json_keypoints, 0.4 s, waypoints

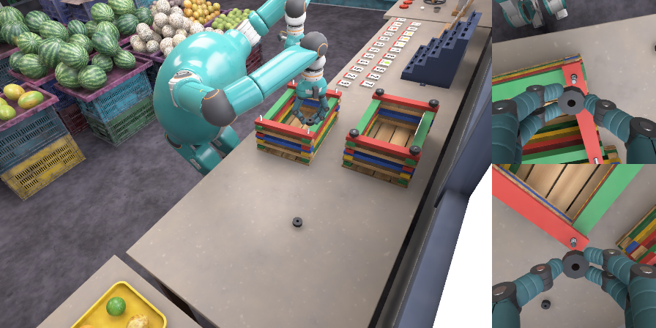R 514 -171 998, 0 -1 -100, 81 58 0, 21, tips 0 -19 145, 12 18 146, -12 18 146. L 358 116 998, 0 0 -100, 37 93 0, 20, tips 0 18 145, 12 -19 146, -12 -19 146. Base. Camera 745 -940 1585, -39 61 -69, 89 45 -10
{"right": {"points": [514.2, -170.5, 1117.7, 497.8, -183.0, 997.8, 530.8, -159.3, 997.7], "thumb": [0.0, -19.5, 144.6], "index": [11.5, 18.2, 146.1], "middle": [-11.5, 18.2, 146.2]}, "left": {"points": [358.0, 116.3, 1117.9, 365.3, 135.1, 997.9, 350.5, 97.8, 997.9], "thumb": [0.0, 18.1, 144.9], "index": [11.5, -18.9, 146.0], "middle": [-11.5, -19.4, 146.3]}, "base": [0.0, 0.0, 0.000]}

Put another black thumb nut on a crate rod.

{"right": {"points": [507.8, -163.3, 1099.0, 497.7, -171.3, 979.0, 518.2, -156.5, 979.0], "thumb": [0.0, -10.9, 141.6], "index": [11.5, 11.5, 144.0], "middle": [-11.5, 12.1, 144.2]}, "left": {"points": [349.7, 120.5, 1099.0, 354.2, 132.4, 979.0, 344.7, 108.6, 979.0], "thumb": [0.0, 11.6, 142.8], "index": [11.5, -14.4, 145.0], "middle": [-11.5, -12.6, 144.2]}}
